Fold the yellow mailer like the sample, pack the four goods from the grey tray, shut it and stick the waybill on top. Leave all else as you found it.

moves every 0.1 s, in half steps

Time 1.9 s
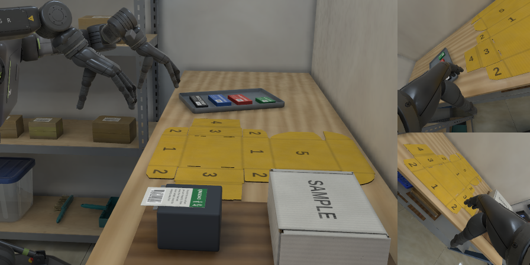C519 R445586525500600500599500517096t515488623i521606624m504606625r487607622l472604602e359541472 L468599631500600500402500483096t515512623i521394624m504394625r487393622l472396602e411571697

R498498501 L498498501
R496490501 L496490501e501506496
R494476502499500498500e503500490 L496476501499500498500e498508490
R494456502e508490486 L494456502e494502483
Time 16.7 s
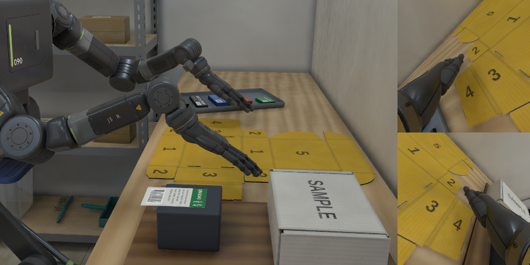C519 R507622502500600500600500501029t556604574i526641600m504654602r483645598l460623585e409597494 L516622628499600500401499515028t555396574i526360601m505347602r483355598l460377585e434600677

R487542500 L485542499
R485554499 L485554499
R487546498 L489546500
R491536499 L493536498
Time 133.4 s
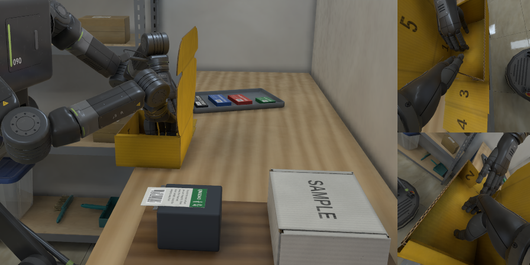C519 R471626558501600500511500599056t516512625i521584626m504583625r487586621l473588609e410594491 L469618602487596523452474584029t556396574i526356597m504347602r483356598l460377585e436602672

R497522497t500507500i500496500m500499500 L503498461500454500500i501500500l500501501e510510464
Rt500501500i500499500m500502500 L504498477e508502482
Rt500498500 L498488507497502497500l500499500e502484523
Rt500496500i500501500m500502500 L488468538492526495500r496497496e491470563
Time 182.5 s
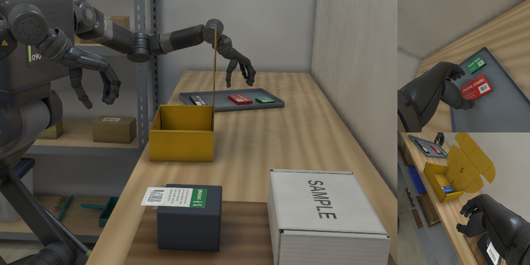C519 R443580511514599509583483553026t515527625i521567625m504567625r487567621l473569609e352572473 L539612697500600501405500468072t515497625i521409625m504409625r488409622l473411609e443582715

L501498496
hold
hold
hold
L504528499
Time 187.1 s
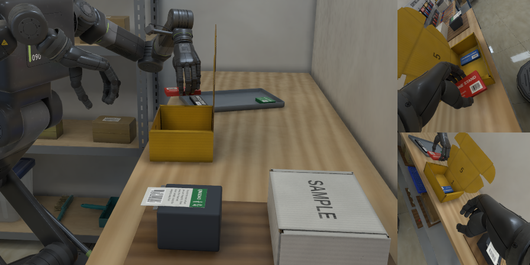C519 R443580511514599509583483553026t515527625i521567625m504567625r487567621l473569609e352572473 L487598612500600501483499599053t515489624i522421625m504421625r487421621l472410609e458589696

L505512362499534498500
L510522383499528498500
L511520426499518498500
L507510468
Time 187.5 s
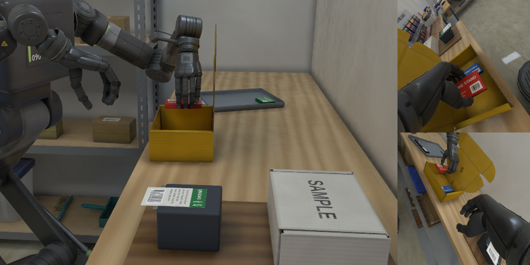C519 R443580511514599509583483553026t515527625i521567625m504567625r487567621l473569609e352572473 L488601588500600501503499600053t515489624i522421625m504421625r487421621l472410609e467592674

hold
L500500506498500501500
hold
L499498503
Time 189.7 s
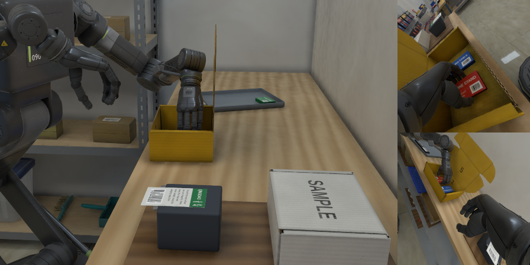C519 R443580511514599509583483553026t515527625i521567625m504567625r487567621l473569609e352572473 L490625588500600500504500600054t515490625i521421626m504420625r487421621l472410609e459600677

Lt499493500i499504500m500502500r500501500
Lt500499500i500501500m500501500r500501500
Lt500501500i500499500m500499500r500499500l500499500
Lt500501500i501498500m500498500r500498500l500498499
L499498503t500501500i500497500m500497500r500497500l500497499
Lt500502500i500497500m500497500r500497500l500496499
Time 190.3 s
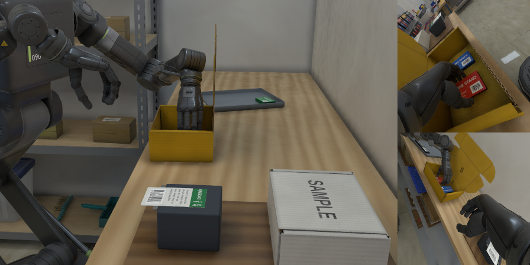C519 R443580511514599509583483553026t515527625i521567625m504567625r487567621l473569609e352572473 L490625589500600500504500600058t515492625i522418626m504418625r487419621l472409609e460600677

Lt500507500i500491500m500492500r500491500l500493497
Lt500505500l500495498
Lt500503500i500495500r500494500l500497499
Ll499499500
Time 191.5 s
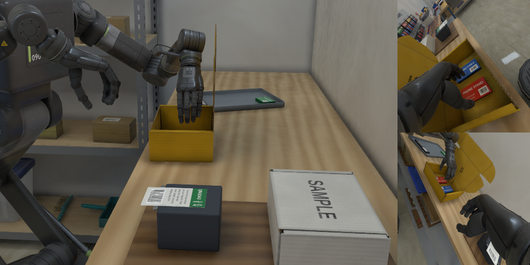C519 R443580511514599509583483553026t515527625i521567625m504567625r487567621l473569609e352572473 L490611589500600500504500600070t515496625i521410626m503411625r487410621l473409609e464595676

hold
L499496503t500499500i500501500m501502500r500502500l500501500
L490462514500496500500t500496500i500504500m501505500r500505500l499502500
L479422535500488500500m500505500
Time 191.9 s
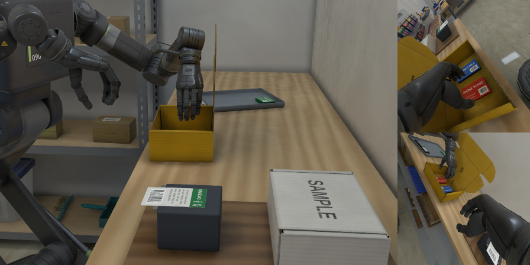C519 R443580511514599509583483553026t515527625i521567625m504567625r487567621l473569609e352572473 L489607590500600500502500600066t515494625i521413626m504414625r487413621l473415610e465595676

L481420575499476498500t500496500i500504500l499499499
L492454618500462500500i500501500m500501500
L501486647501454502500t499500500l499495498e437478636
L505494654499452504500t500499500i500501500m500501500l499497498e419468645
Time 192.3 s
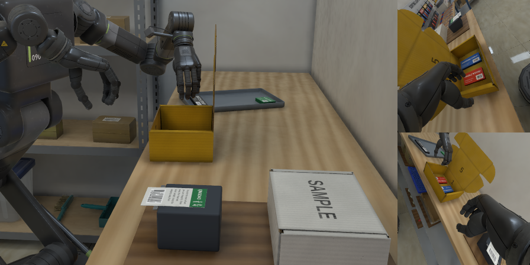C519 R443580511514599509583483553026t515527625i521567625m504567625r487567621l473569609e352572473 L487599611500600500478500597061t515492625i521415626m504416625r487415621l473416611e459589693

L505496643499456504500t500494500i500503500m500502500e415454633
L508498631499458504500t500499500i501500500m500501500l499497499e412442620
L508498621502456506500i501500500m500499500e413468589
L512500619502450506500t500502500m500499500e413498560
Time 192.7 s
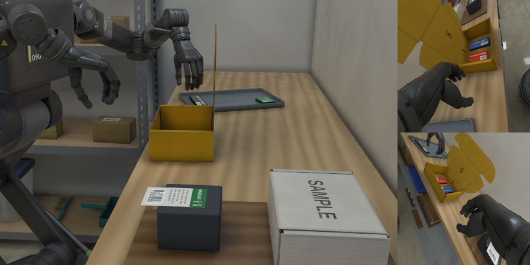C519 R443580511515599509583483553026t515527625i521567625m504567625r487567621l473569609e352572473 L488598636497600499451499587059t515490625i522416626m504416625r487415621l473417611e443581716

L517504622503442508500e417524535
L523506626503430508500i499500500e422536520
L528508628503418508500
L529510626504410505500
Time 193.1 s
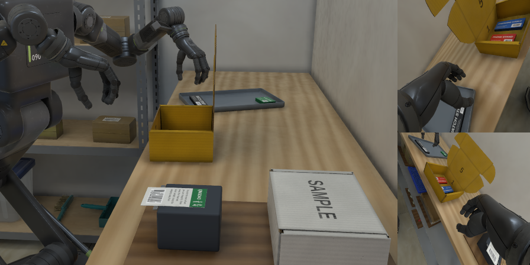C519 R443580511515599509583483553026t515527625i521567625m504567625r487567621l473569609e352572473 L492599659494600497417496556059t515490625i521416626m504416625r487415621l473417611e428587721

L531512625505406502500e450518508
L530512621508406499500
L528518617509408497500
L522546594508424493500
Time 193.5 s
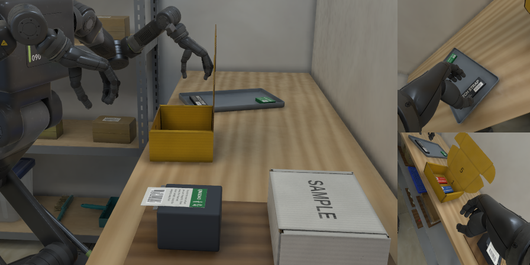C519 R443580511515599509583483553026t515527625i521567625m504567625r487567621l473569609e352573473 L498602682496600498400496500059t515490625i521416626m504416625r487415621l473417611e419590722

L516574567507446491500
L509568535504470494500
L503536514
L501510502502496499500
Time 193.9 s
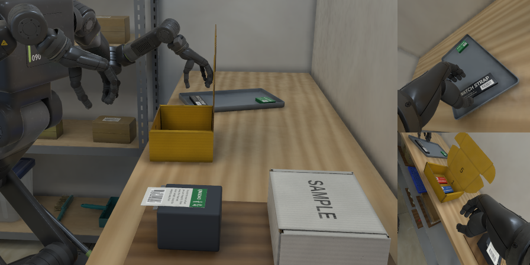C519 R443580511515599509583483553026t515527625i521567625m504567625r487567621l473569609e352573473 L499612689500600500402500481059t515490625i521416626m504416625r487415621l473417611e413596719

L499502498
hold
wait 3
L501500497
L503500497
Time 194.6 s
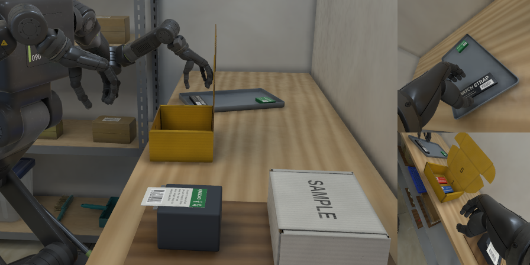C519 R443580511515599509583483553026t515527625i521567625m504567625r487567621l473569609e352573473 L499612688500600500402500481059t515490625i521416626m504416625r487415621l473417611e413596719

hold
L502500499
hold
hold
L502530499
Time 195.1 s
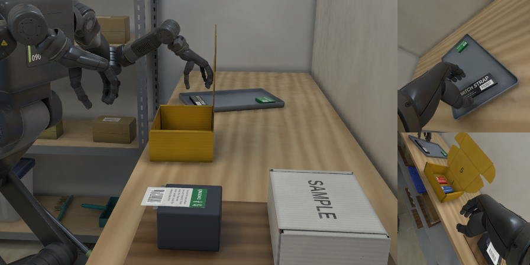C519 R443580511515599509583483553026t515527625i521567625m504567625r487567621l473569609e352573473 L500612688500600500402500481059t515490625i521416626m504416625r487415621l473417611e413596719

L504560499
L503574497
L501560497
L500534500
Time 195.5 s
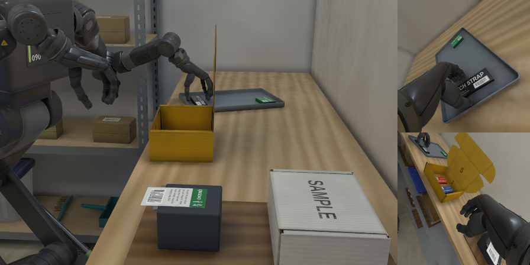C519 R443580511515599509583483553026t515527625i521567625m504567625r487567621l473569609e352573473 L500625688500600500402500481059t515490625i521416626m504416625r487415621l473417611e409600717

L500514500
L502500499
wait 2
Lt500496500i500504500m500505500r500505500l499497498
Ll499497498
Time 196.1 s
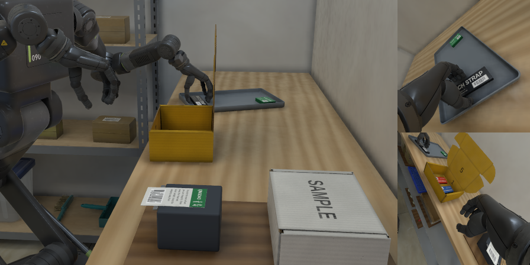C519 R443580511515599509583483553026t515527625i521567625m504567625r487567621l473569609e352573473 L500625688500600500402500481058t515490625i521416626m504417625r487416621l473417611e408601717

Lt500495500i500505500m500505500r500505500l499497498
Lt500496500i500505500m500505500r500505500l499497498
Lt500496500i500505500m500505500r500505500l499497498
Lt500496500i500505500m500505500r500505500l499496498
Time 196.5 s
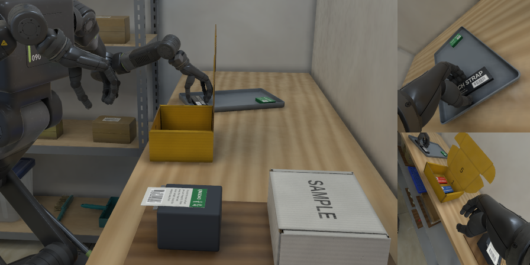C519 R443580511515599509583483553026t515527625i521567625m504567625r487567621l473569609e352573473 L500625688500600500402500481046t515484625i521423626m504424625r487423621l473417611e408601717

Lt500496500i500505500m500505500r500505500l499492498
Lt500496500i500506500m500505500r500505500
Lt500495500i500506500m500505500r500505500
Lt500500499i500506500m500501500r500505500
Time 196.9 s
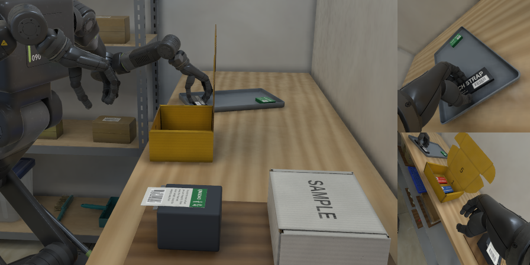C519 R443580511515599509583483553026t515527625i521567625m504567625r487567621l473569609e352573473 L500625688500600500402500481037t515481625i521429626m504429626r487429621l472410609e408601717

Lt500496499i500502499r500505500
Lt500490498i500503499m500501499
Lt501485498i500504499m500503499r500501500
Lt500487498i500505499r501502500
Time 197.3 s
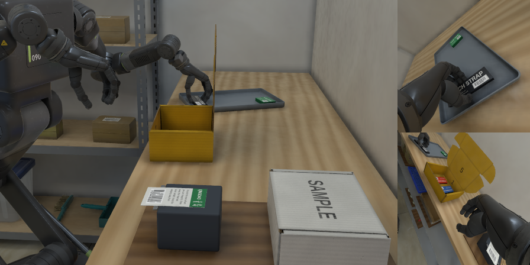C519 R443580511515599509583483553026t515527625i521567625m504567625r487567621l473569609e352573473 L500625688500600500402500481036t516480624i521429626m504430625r487431622l472410609e408601717

L499474498i500506499
L499428498499502503500r500503499
L497390486498512505500r500503499e548454525
L491380463496532506500e555446527
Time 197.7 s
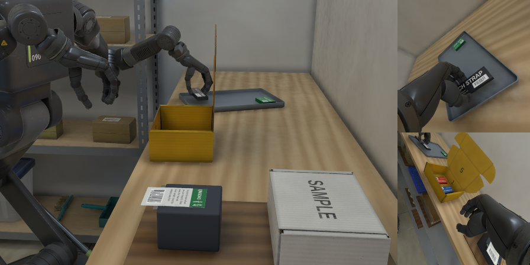C519 R443580511515599509583483553026t515527625i521567625m504567625r487567621l473569609e352573473 L500615688499600500401499483035t516480624i521429626m504430625r487431622l472410609e413597719

L482402432496556506500
L472436406495578508500
L468464388492592507500
L465478381493596505500
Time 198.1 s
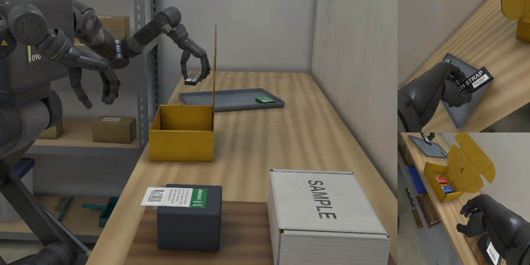C519 R443580511515599509583483553026t515527625i521567625m504567625r487567621l473569609e352573473 L495601672494600498404495527035t516480624i521429626m504430625r487431622l472410609e421589722

L465482374492596501500
L466484366494592500500
L472488372496574499500e572418505
L482492392498546501500e569406507
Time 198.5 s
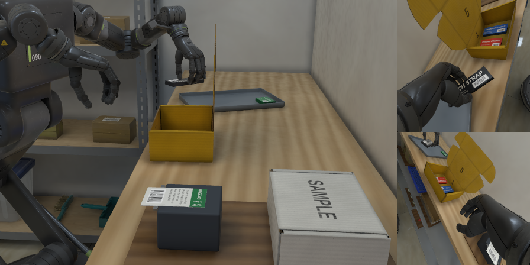C519 R443580511515599509583483553026t515527625i521567625m504567625r487567621l473569609e352572473 L489598648493600500435496576035t516480624i521429626m504430625r487431622l472410609e433578723

L488498415498524501500e559432493
L492500426498516501500e557498469
L495500417498512501500e566560435
L498500394500504500500e582586399
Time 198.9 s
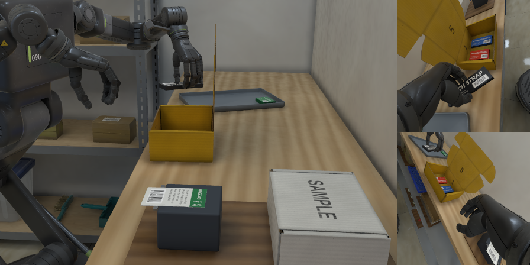C519 R443580511515599509583483553026t515527625i521567625m504567625r487567621l473569609e352573473 L487598633492600501446495584035t516480624i521429626m504430625r487431622l472410609e444574718

L498500373501498497500
L498500354502494493500
L497500348498490490500
L495500342498490490500
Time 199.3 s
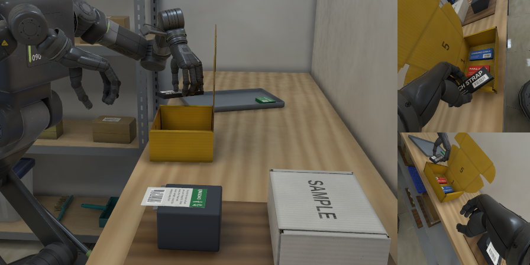C519 R443580511514599509583483553026t515527625i521567625m504567625r487567621l473569609e352572473 L487598607495600501444496582035t516480624i521429626m504430625r487431622l472410609e461588693

L496502348498490490500
L503512363497492492500
L510522388498494494500t498489498
L511520432
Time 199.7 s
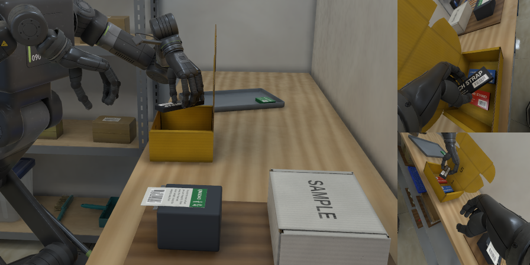C519 R443580511514599509583483553026t515527625i521567625m504567625r487567621l473569609e352572473 L488600581500600501439499579035t516480624i521429626m504430625r487431622l472410609e469592667

L505510473
hold
hold
hold
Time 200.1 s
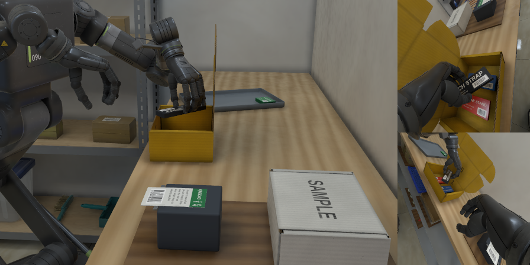C519 R443580511514599509583483553026t515527625i521567625m504567625r487567621l473569609e352572473 L488602577500600501439500579035t515480624i521429626m504430625r487431622l472410609e469593664

hold
hold
hold
L499498504
L498498507
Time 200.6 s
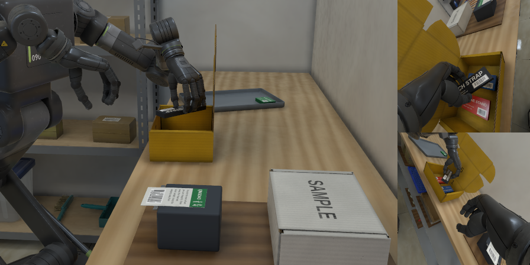C519 R443580511514599509583483553026t515527625i521567625m504567625r487567621l473569609e352572473 L488602577500600500439500579035t515480624i521429626m504430625r487431622l472410609e469593664

hold
hold
hold
L503526503500498500500
L505554502
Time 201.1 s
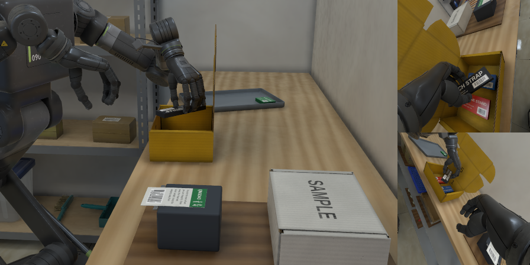C519 R443580511514599509583483553026t515527625i521567625m504567625r487567621l473569609e352572473 L489603577500600500439500579035t515480624i521429626m504430625r487431622l472410609e469593665

L503580503
L503580503
L501570502
L499552503
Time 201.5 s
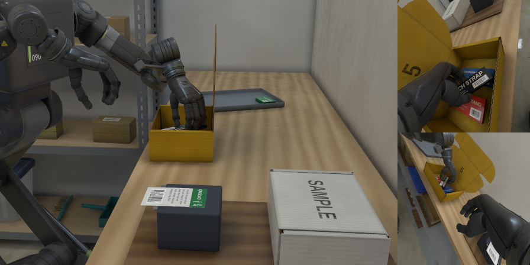C519 R443580511514599509583483553026t515527625i521567625m504567625r487567621l473569609e352572473 L489618578500600501438499579035t515480624i521429626m504430625r487431622l472410609e463599669

L499526503
hold
hold
hold
Lt500494499i500503499m500502499r500502499
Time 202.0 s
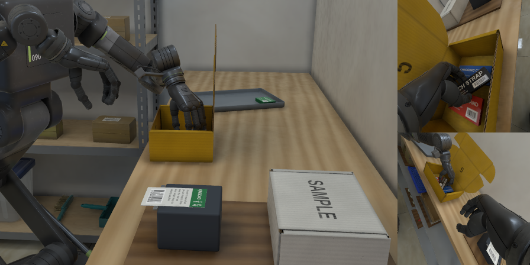C519 R443580511514599509583483553026t515527625i521567625m504567625r487567621l473569609e352572473 L489621578500600500438500579035t515480624i521429626m504430625r487431622l472410609e462600669

Lt500499500i500501500m500501500r500501500
Lt500501500i500499500m500499500r500499500l500499500
Lt500501500i500498500m500498500r500498500l500498499
Lt500502500i500497500m500497500r500497500l500497499
